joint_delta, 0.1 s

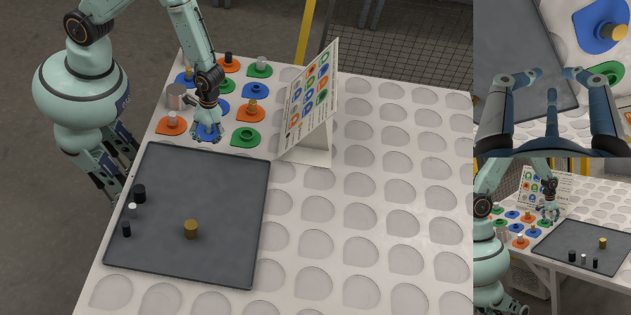R joints 20 31 115 6 26 -61, 400 -152 103, 1 0 -100, 81 58 1, 37, tips 0 -27 146, 23 13 147, -23 13 146. Torso joints 278. Base. Camera 595 -1305 1292, -5 67 -74, 98 16 7

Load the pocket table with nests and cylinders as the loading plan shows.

R575504503514501388501t500500500i500500499m500500500
